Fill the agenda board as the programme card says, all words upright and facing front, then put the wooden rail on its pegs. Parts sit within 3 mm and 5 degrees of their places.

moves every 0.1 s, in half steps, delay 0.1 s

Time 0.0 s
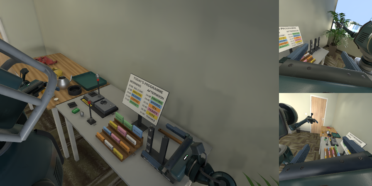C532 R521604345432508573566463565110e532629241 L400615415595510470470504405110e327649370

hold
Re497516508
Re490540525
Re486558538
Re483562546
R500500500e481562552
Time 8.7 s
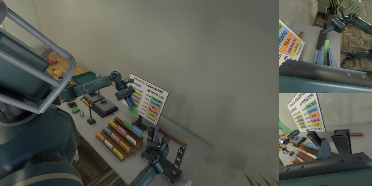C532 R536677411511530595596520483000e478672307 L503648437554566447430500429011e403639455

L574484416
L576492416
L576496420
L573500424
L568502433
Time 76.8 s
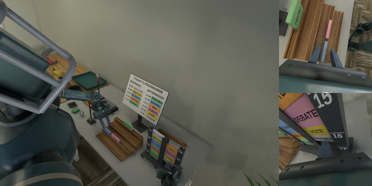C532 R554711393516543589593524471000e488669300 L456705456536586464430499429034e370634451

L500534500
L500518500
hold
L500500500
L500500500500500500466
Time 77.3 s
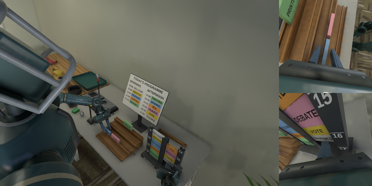C532 R554711393516543589593524471000e488669300 L456713456536585463430499429034e372639449

hold
hold
hold
hold
hold
hold
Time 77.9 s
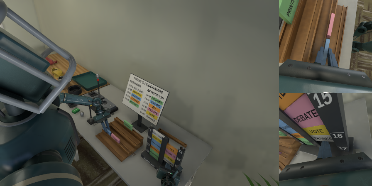C532 R554711393516543589593524471000e488669300 L456713456536585463430499429011e372639449

hold
L500494500
L504470498
L511442493
L530424481
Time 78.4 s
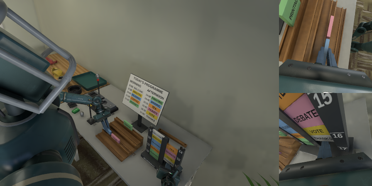C532 R554711393516543589593524471000e488669300 L457709456536585463430499429011e372638450

L551420469
L568424459
L574430456
L580436452
L580442452
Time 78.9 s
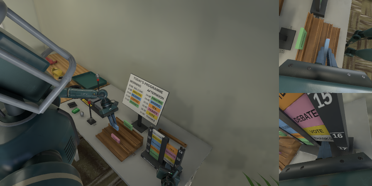C532 R554711393516543589593524471000e488669300 L474689445536586463430499429011e381637453

L581444449
L583446447e586532495
L583450447
L585452447
L585454447
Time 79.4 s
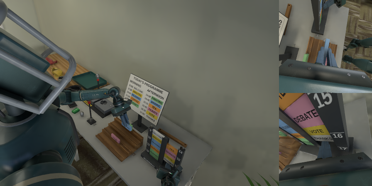C532 R554711393516543589593524471000e488670300 L494677433536586463430499429011e398643453

L587456445
L585460445
L585460443
L584464441
L586466441
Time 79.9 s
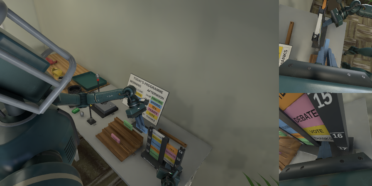C532 R554711393516543589593524471000e488670300 L518665417536586463430499429011e429643446

L588468439e596480456
L586470439e589478451
L586474435e587472447
L586480435e581466446
L578486440e573468442
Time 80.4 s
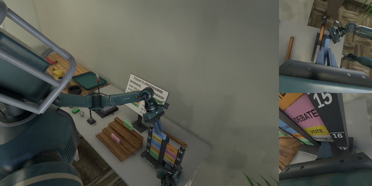C532 R554711393516543589593524471000e488669300 L539659402536586463430499429011e448638436

L571492443
L548498459
L530500475
L511500491
hold
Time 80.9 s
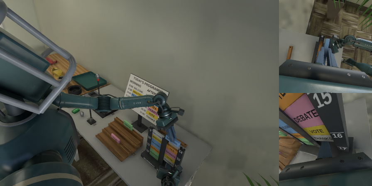C532 R554711393516543589593524471000e488669300 L552657391536586463430499429011e462631424

L500500500502500500500
hold
L500500500
hold
hold
L511506513
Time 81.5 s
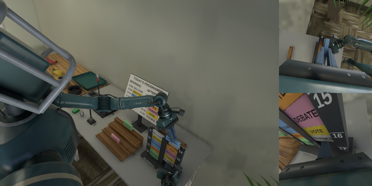C532 R554711393516543589593524471000e488669300 L552657391536586464430500429011e462630424

L523512524
L520518520
L509522509
L502528502500500500500
L502532502
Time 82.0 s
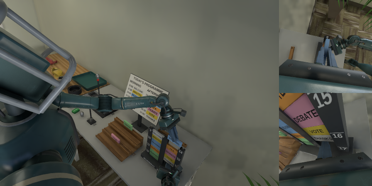C532 R554711393516543589593524471000e488669300 L556661394536586464430500429011e463629422

L500536500
L500534500
L500528500
L500516500500500500513
L500506500
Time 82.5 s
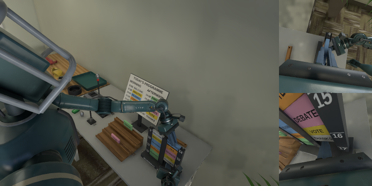C532 R554711393516543589593524471000e488669300 L556669394536586464430499429011e462632421

hold
hold
L498494500500500500510
L495470507
R500502500 L486444516498500498500
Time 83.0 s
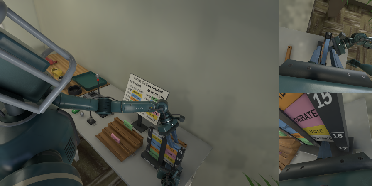C532 R554711393516543589593524471000e488669300 L555669394536586464430499429034e462632421

R500514500498502500500 L467430533496500496500
R500528500 L447434552493500495500e458510557
R495528494496502500500 L432452567493500493500e442522562
R495518488 L425476574493500493500e430528561
R492508483 L422494578493500495500e422528558
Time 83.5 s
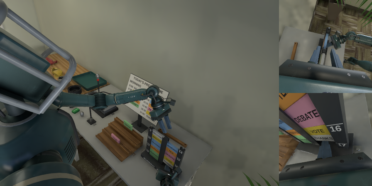C532 R554716392517545588592524470000e487670301 L544654406540583460430500429034e454633433

R490502481 L424506578493502495500e419528551
R485494473 L424518578494502497500e418526543
R481492468 L424524580496500496500
R483490470502500500500 L426530578496500496500
R485488475502500500540 L425534576495500494500
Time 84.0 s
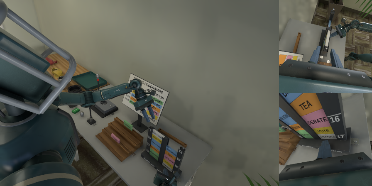C532 R550715386518545587592523469000e483672294 L524657427544579456430499429034e433640446

R486472477498500502540 L429540574493500495500
R481450476494500503540e482506464 L429546574496500496500
R477426472490502503540e482504460 L431552573496500496500
R472414467486502503534e486502459 L433556569495500494500
R472408465482502504500e496498464 L436564565493500495500
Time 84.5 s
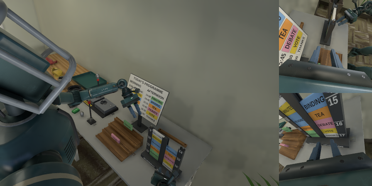C532 R545703379518550585591524467036e479674285 L506668446547574453430499429034e411643452

R474406462480504504500e505496473 L442570560493500495500
R474406464482504504500 L455574549495500494500
R474406466484502504500 L466574538495500494500
R474404466486502503500 L480558522496500496500
R474404466488502503500 L493538509
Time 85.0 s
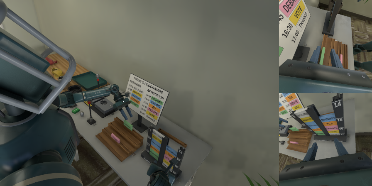C532 R538678370519563575590521461056e480673278 L493686459551569449430499429034e400646450

R473410469490500503500e534488503 L500518500
R477420472492500503500e533488509 L500508498500500500500
R484442482
R489464489
R495484494498498500500
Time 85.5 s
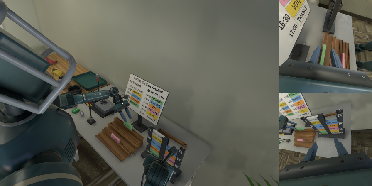C532 R532659363519568571589519458056e488670278 L493690460552568448430499429034e401648449

R498494498
hold
hold
L500524502
L500546504
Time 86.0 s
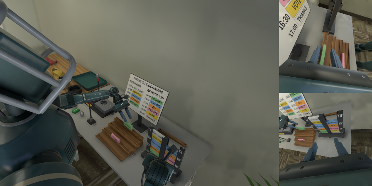C532 R532657362518569570589519459056e489669278 L493691460552568448430499429034e401648449

L500550502
L502536502
L500520500
hold
hold
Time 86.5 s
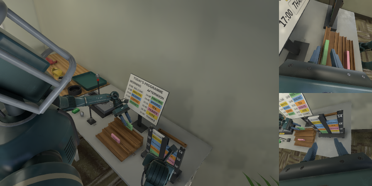C532 R532657363518569570589519459056e489669278 L493699460552568448430499429034e403650447

L500500500500500500466
hold
hold
hold
hold
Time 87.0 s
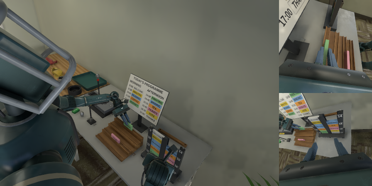C532 R532657363518569570589519459056e489669278 L493699460552568448430499429012e403650447

hold
L500494500e500504496
L500470500
L502442496
L507416491
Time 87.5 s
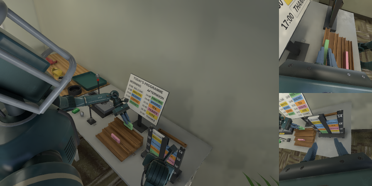C532 R532658363518569570589519459056e489669278 L493696460552568448430499429011e403650447

L512404481
L521400470
L528404459
L535412448
L540420444
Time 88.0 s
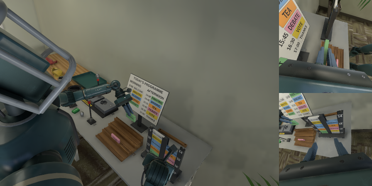C532 R532657363518569570589519459056e489669278 L498671453552568448430499429011e401645452

L548428437e544498500
L553436432
L559448428
L563454425
L565462423
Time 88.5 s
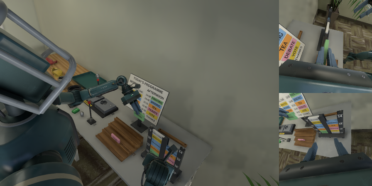C532 R532657363518569570589519459056e489669278 L511655435551568448430499429011e413643452

L566468421
L568478419
L570486420e575498464
L572494422e574500458
L572500422
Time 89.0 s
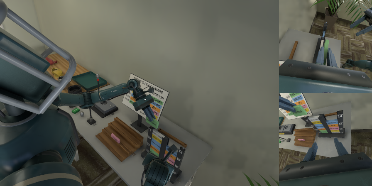C532 R532657363518569570589519459056e489669278 L529649415551569448430499429011e431642446

L574506422
L575510424
L567514431
L560516442
L544512459
